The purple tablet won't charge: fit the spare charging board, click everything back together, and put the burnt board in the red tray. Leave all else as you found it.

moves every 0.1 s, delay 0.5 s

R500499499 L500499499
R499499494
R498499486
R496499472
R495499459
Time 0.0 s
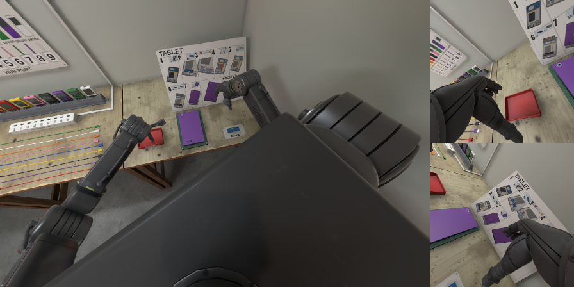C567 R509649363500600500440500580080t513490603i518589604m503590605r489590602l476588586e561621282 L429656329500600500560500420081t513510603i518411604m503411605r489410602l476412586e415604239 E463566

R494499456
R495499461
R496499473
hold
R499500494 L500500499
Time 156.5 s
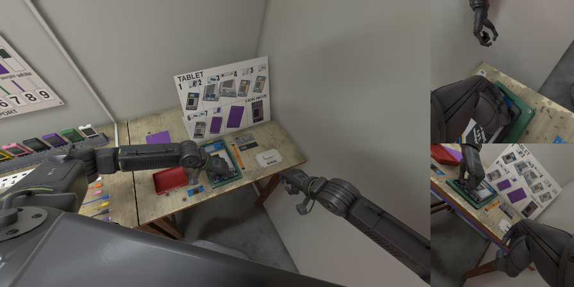C555 R562647303498600504464495593003t514528590i515551592m505536562r492534556l482532550e617594220 L505659317505600500400505491000t514470590i515451592m505463558r492466551l482466546e411596296 E513554

L491488508500489500500m500500502r500500502
L487486511500484500500m500501503
L485485513500481500500t500499500l500500501
L486486511500483500500m500500502r499500502l500500501
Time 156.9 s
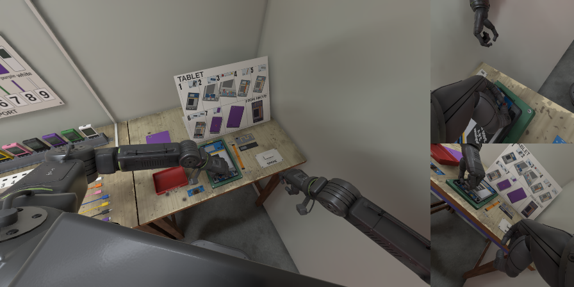C555 R562647303498600504464495593003t514528590i515551592m505536562r492534556l482532550e617594220 L505658317505600500401505491002t514472591i515451592m505463558r492466551l482466546e411596296 E513554

L489490509500487500500l500500501
L494494505m500499501l500500501
Lm500499501l500500501
hold
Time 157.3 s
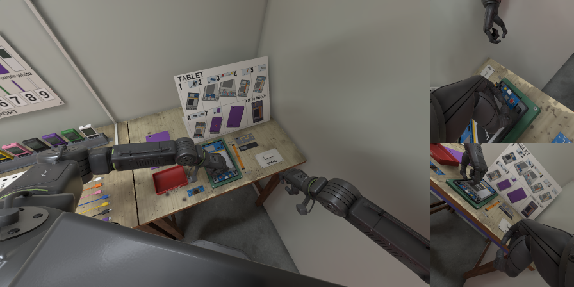C555 R562647303498600504464495593003t514528590i515551592m505536562r492534556l482532550e617594220 L502654320505600501402505478002t515471591i515450592m505464560r492466553l482466547e408595295 E513554

Lm500500501
hold
hold
hold
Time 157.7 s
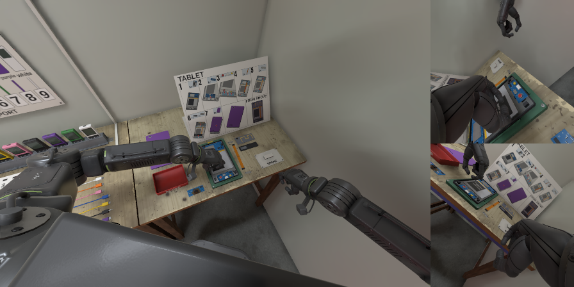C555 R562647303498600504464495593003t514528590i515551592m505536562r492534556l482532550e617594220 L499651323505600501407505465001t515471591i515450592m505464562r491466555l482466549e405594293 E513554

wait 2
Li500499500
Lt500507506i499490504m500499505r500501502l500501501
Lt499528513i498473509m499486524r500498517l501502507
Lt499546507i498451501m498454534r497472539l499492529
Lt498551494i503454496m498434524r497437536l495460537
Lt499537486i503471492m499438505r498432518l491430516
Li504485493r501447495l493436494
Ll496465484
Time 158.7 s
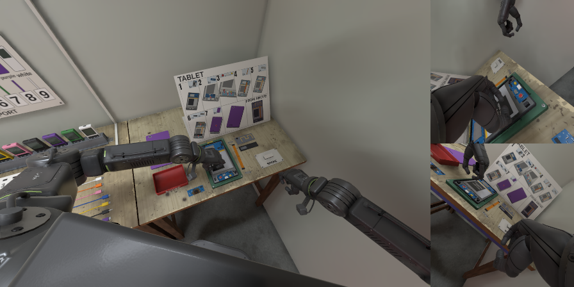C555 R562647303498600504464495593003t514528590i515551592m505536562r492534556l482532550e617594220 L499651323505600501407505465015t515478597i514440597m505462570r491467559l482467551e405594293 E513554

Lr501489494l500490491
R498500501 L498498499l500496495
R491501508 L494492499r500498499
R482502518 L486488500t500497503i500504503m501504503r500504503l502503503
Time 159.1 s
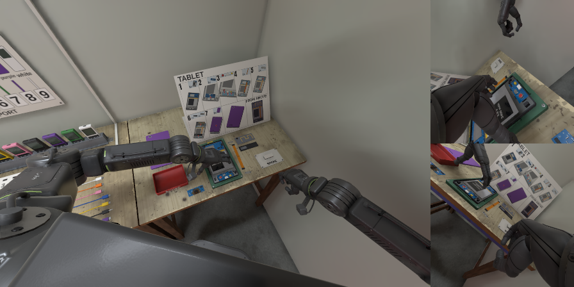C555 R562647303498600504464495593003t514528590i515551592m505536562r492534556l482532550e617594220 L499651323505600501407505465081t513530591i516394592m503393593r489400594l474406581e405594293 E513554

R471504531 L469489502499500501500t500496504i500505504m501505504r500505504
R461505542 L453493503t500496504i500505504m500505504r500505504
R455506549 L441497503498500502500t500497503i500504504m500504504r500505504
R452506552 L437499504498500502500t500498502i500503502
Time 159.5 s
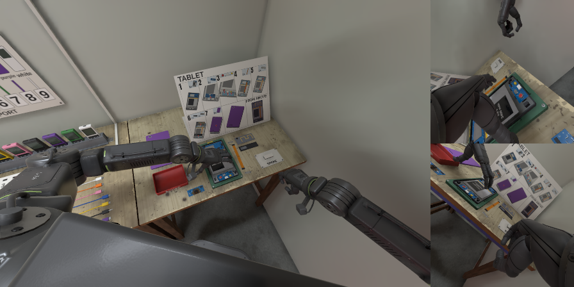C555 R561647303498600504464495593003t514528590i515551592m505536562r492534556l482532550e617594221 L499650323505600501407505465081t513531589i518390590m503390591r490389588l474396572e405594293 E513554

R451506553 L436501509498500502500t500498501
R451507553 L438503516498500502500m500502500
R452509552 L441505525i500502501m500502500
R457512547 L444506532t500499501i500499500m500501500
